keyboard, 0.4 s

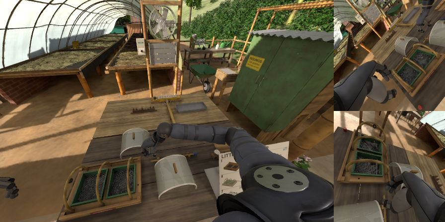R -91 590 338, 11 98 -13, -93 15 33, 22, tips 15 28 125, 24 65 125, 6 65 125, -10 40 66, -22 39 60. L -466 398 81, 0 100 0, -12 0 -99, 29, tips 15 -25 124, 24 -69 125, 6 -69 125, -10 -40 66, -22 -39 60. Base. Head -28 38. Camera 775, 0 62 78, 100 0 0

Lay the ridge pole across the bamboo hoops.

R> d61 f5 w33 k3 e15 l5
